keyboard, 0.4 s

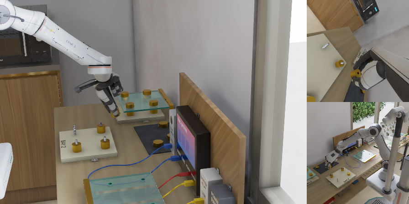R -187 705 1886, 32 93 18, -31 -7 95, 26, tips 21 41 176, 34 87 177, 9 89 178, -14 61 79, -31 60 72. Base. Camera 829, -1 34 94, 100 3 0

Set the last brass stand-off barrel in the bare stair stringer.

> a70 r1 s5 k1 q16 l2 x15
